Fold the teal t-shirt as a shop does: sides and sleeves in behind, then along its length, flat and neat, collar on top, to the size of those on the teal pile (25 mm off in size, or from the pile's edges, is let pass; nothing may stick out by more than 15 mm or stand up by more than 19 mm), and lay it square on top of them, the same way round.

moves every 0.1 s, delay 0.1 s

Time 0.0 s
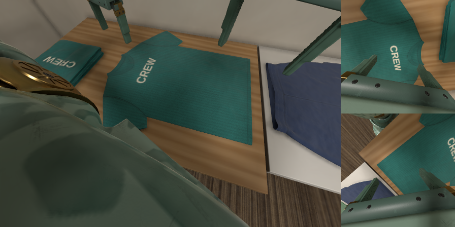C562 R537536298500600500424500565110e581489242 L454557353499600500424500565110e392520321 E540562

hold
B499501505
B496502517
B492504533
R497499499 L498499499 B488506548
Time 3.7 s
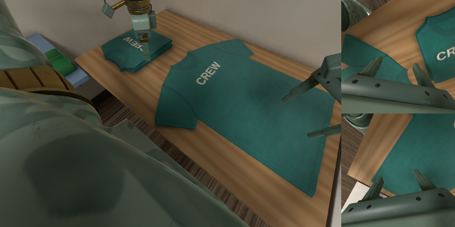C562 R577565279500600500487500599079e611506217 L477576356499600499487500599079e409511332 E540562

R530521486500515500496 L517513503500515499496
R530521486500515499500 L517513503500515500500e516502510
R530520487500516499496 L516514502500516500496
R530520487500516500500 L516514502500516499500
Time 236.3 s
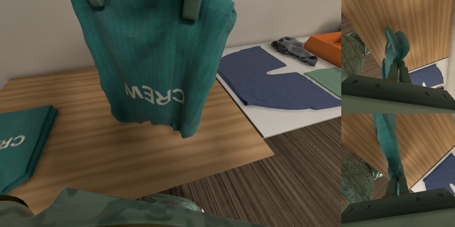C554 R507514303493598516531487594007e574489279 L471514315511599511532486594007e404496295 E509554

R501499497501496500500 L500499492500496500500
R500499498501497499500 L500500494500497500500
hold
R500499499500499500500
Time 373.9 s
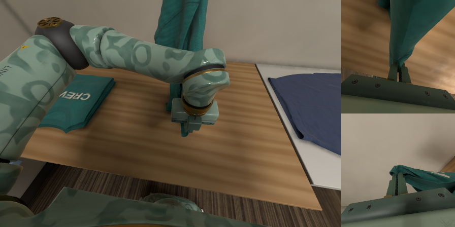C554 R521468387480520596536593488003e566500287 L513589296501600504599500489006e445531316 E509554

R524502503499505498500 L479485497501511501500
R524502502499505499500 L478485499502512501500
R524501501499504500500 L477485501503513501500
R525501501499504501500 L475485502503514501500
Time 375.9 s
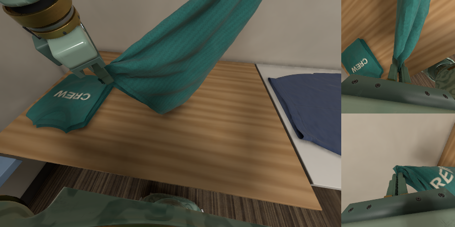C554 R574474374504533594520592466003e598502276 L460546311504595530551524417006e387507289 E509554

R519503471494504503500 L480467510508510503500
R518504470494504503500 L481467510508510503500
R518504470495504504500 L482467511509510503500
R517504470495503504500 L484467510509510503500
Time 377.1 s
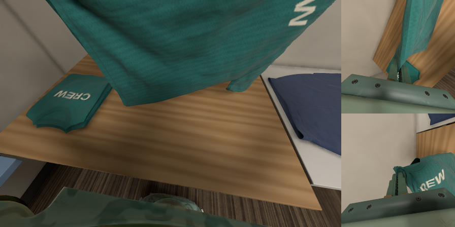C554 R591480337511553584499584446003e618501254 L441506324510579560512559420006e378503275 E509554

R503503468497504504500 L495472508509506504500e502495499
R501502469497504504500 L496474508509505504500e503497502
R499502471497503504500 L496477508508504503500
R499502475497503503500 L497480507507504503500
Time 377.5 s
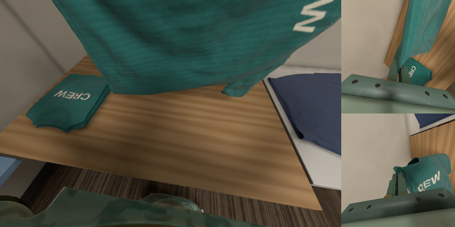C554 R591481323512557581491582444003e622501247 L439495328510572569501569427006e379501275 E509554

R499501476498503503500 L498481505506504503500
R498501478498502502500 L499483504506504503500
R498501480498502502500 L500485504506503502500
R498501484498502502500 L499488503505503502500
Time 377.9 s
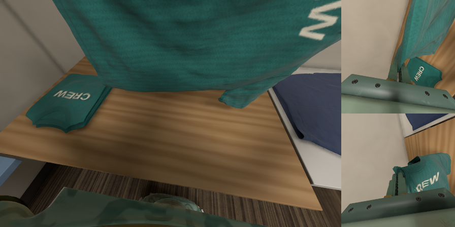C554 R590482314512560579486580442003e623501242 L439487331512566574494575434006e380499275 E509554

R498501486 L499489502504503502500
R498500488499501501500 L500491502503502501500
R499500491 L501493502
R499500495
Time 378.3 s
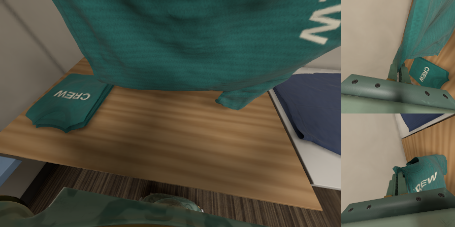C554 R590482308512562578483578441003e624501239 L439483332513563577491578438006e381498274 E509554

R500500498500501500500 L500498500
L499499499501500500500
hold
hold
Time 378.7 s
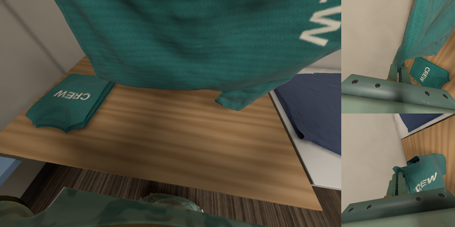C554 R590483307513562578482578440003e624501238 L439483332513563577491578438006e381498274 E509554

hold
hold
hold
hold
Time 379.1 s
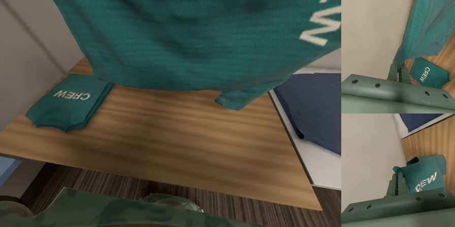C554 R590482307513562578482578441003e624501239 L439483332513563577491578438006e381498274 E509554

hold
hold
R500499499
hold
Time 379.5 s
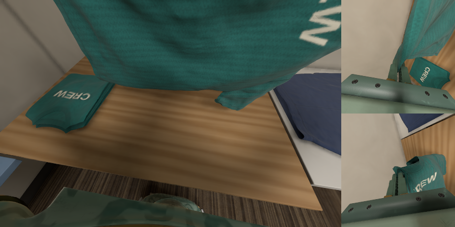C554 R590482307513562578482578441003e624501239 L439483332513563577491578438006e381498274 E509554

hold
B494500500
B481499500
B466498500
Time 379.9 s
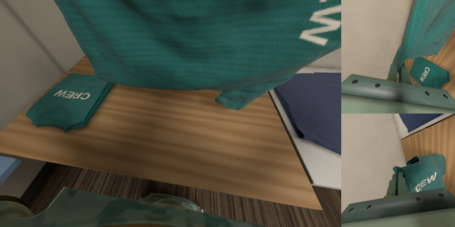C555 R589483307513562577482578440003e624500238 L439483332513563577491578438006e381498274 E509554

B453497500
B445496499
B442496499
B444497500
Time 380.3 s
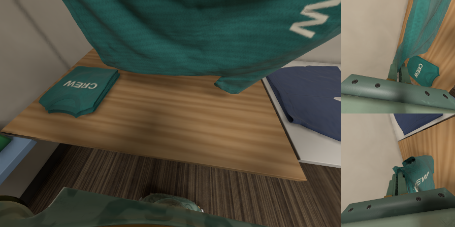C554 R589482307513562578482578441003e624501242 L439483332513562577491578438006e381498278 E509554

B450497500
B461497500
B475498500
hold
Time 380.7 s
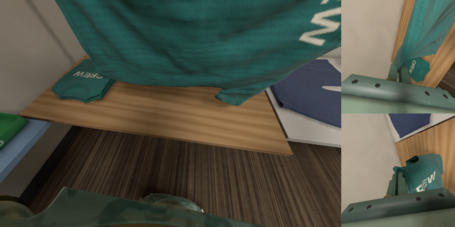C554 R589482307513561578482579441003e624501241 L439482332513562577491578438006e381498277 E509554

hold
hold
hold
hold
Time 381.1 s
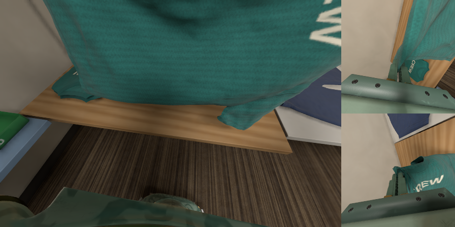C555 R589483307513562577482578440003e624501238 L439483332513563577491578438006e381498274 E509554

hold
hold
hold
hold
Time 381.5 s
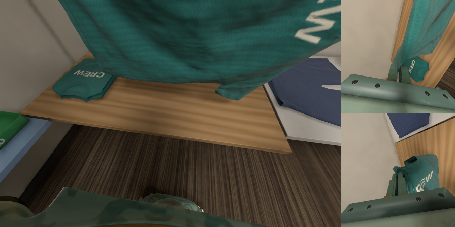C554 R589482307513562578482578440003e624501238 L439483332513563577491578438006e381498274 E509554

L500499499500500500500
hold
hold
hold
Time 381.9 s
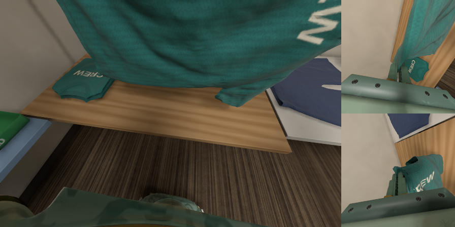C554 R589482307513562578482578441003e624501238 L439483332513563577491578438006e381498274 E509554

hold
hold
hold
hold
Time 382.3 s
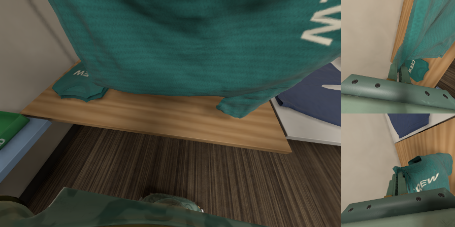C554 R589482307513562578482578441003e624501239 L439483332513563577491578438006e381498274 E509554

hold
hold
hold
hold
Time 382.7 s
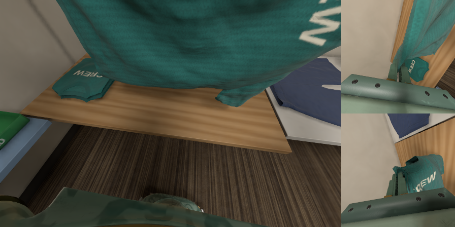C554 R589482307513562578482578441003e624501239 L439483332513563577491578438006e381498274 E509554

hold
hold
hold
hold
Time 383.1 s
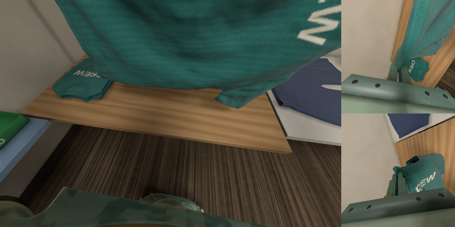C554 R589482307513562578482578441003e624501239 L439483332513563577491578438006e381498274 E509554

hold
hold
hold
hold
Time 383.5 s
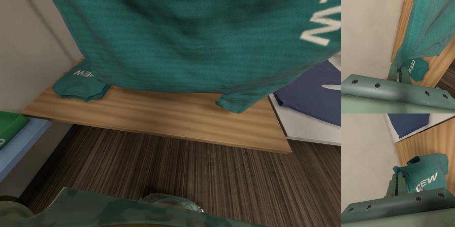C554 R589482307513562578482578441003e624501239 L439483332513563577491578438006e381498274 E509554

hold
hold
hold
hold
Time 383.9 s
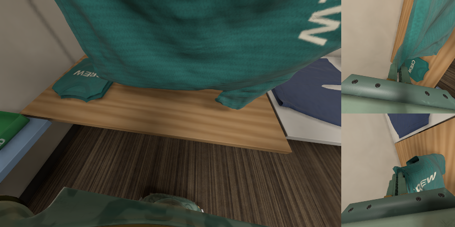C554 R589482307513562578482578441003e624501238 L439483332513563577491578438006e381498274 E509554

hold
L499499498
R499500495 L498500495500500500500
R498500491499500500500 L497500491499500500500
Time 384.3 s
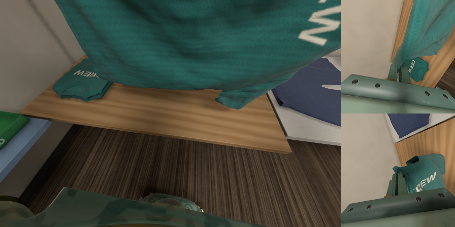C554 R589482307513562578482578440003e624501238 L438483332513563577491578438006e381498274 E509554

R497501486 L496500486e498503500
R496502482498500500500 L495500482499500501500
R495503478497500501500 L493501479498500501500
R494504474497500501500 L491501475497500501500
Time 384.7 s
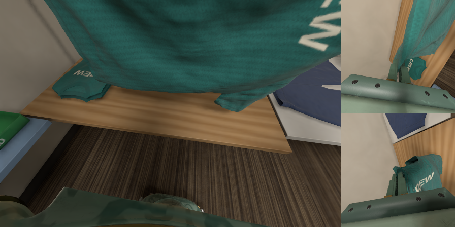C554 R588483301512563576482577439003e625501236 L437483326513564576491577436006e380499273 E509554

R493507471497500500500 L491502471497500501500
R493509469496500500500 L491503470497500501500e494503492
R493510471496500500500 L491503471496500501500
R494511474496500501500 L491504475496500501500
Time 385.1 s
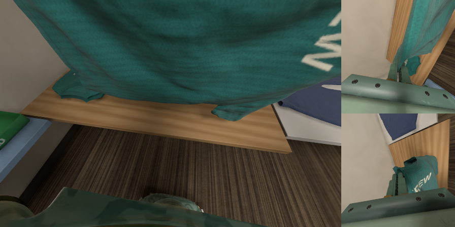C554 R585487289512567573482574435003e626500231 L433484314512568573490574433006e377499269 E509554

R495512478495501501500 L493505478496500501500
R496513481495500500500 L494505481496500501500
R497514487496500500500 L496505486496500501500
R498515491496500501500 L497506491496500501500
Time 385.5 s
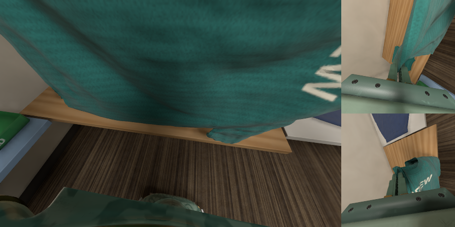C554 R582492280511571569481570431003e627501228 L430486305511572569489570429006e375500265 E509554

R499516495494500501500 L498507494495500501500
R500518498492500501500 L499509496494501501500
R500520498492500501500 L499512497493501501500
R500521498492500501500 L500515497493500501500
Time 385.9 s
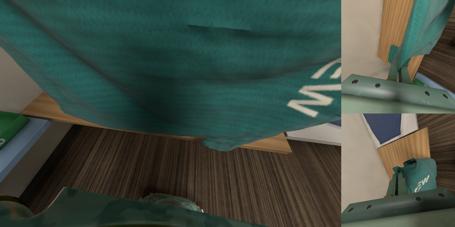C554 R582500278510577562480563425003e628504227 L429490303510577563488564424006e374500263 E509554

R500523498492500501500 L500518497493500501500
R500526498492500501500 L499520497493500501500
R500527498492500501500 L499522498493500501500
R500529498492500501500 L499524498493500501500
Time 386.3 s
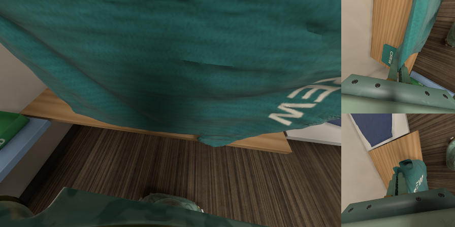C554 R582510278508584553479554418003e630508228 L429498302509583555487555418006e373503264 E509554

R500531498492500501500 L500526497493500501500
R500532498492500501500 L499528497493500501500
R500534497492501501500 L499530497493500501500
R500535498492501501500 L499531497492500501500
